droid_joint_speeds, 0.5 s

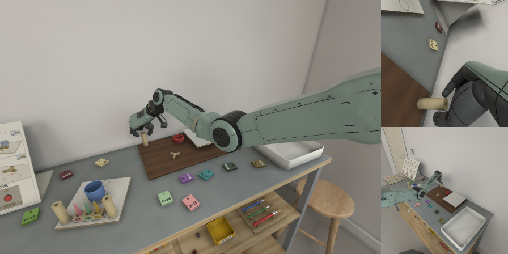R joints -16 52 48 21 -58 -73, 869 289 81, 50 -13 -86, 26 97 0, 22, tips 19 27 148, 20 85 150, 8 52 90, -13 49 80. Torso joints 614. Base. Camera 77 376 500, 81 -36 -46, -43 -90 -5

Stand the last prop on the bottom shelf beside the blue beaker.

[0.00, 0.00, 0.00, 0.00, 0.00, 0.00, 0.92, 0.000, 0.014, 0.000, 0.003, -0.023, 0.001, 0.000, 0.000, 0.000, 0.000, 0.000, 0.000, 0.000, 0.000, 0.000, 0.000]
